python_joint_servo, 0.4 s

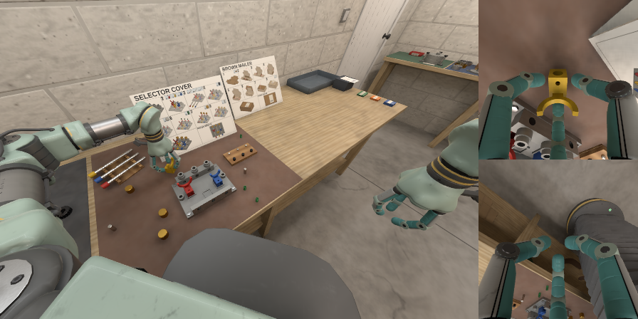R joints 107 64 -97 127 -116 112 54, 376 -299 993, 0 0 -100, -88 47 0, 23, tips 0 -20 147, 16 10 146, -16 9 146. L joints 76 67 -83 96 -128 103 34, 465 435 861, -1 0 -100, 80 60 0, 42, tips 0 29 146, 25 -14 147, -25 -14 146. Torso joints 341. Base. Head 15 46. Camera 103 22 1376, 67 18 -72, 26 -97 0
right.servo_j([1.861, 1.123, -1.690, 2.225, -2.030, 1.962, 0.949])
right.gripper.move(0.023)
right.move_thumb(0.000, -0.020, 0.147)
right.move_index(0.016, 0.010, 0.146)
right.move_middle(-0.016, 0.009, 0.146)
left.servo_j([1.325, 1.169, -1.444, 1.674, -2.236, 1.791, 0.586])
left.gripper.move(0.042)
left.move_thumb(0.000, 0.029, 0.146)
left.move_index(0.025, -0.014, 0.147)
left.move_middle(-0.025, -0.014, 0.146)
torso.move(0.341)
base.move(0.000, 0.000, 0.000)
head.move(0.263, 0.806)

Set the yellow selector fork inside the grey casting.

right.move_thumb(0.000, -0.021, 0.147)
right.move_index(0.017, 0.009, 0.146)
right.move_middle(-0.016, 0.010, 0.146)
left.servo_j([1.306, 1.169, -1.442, 1.674, -2.236, 1.769, 0.597])
left.gripper.move(0.037)
left.move_thumb(0.000, 0.026, 0.146)
left.move_index(0.021, -0.012, 0.147)
left.move_middle(-0.022, -0.012, 0.146)
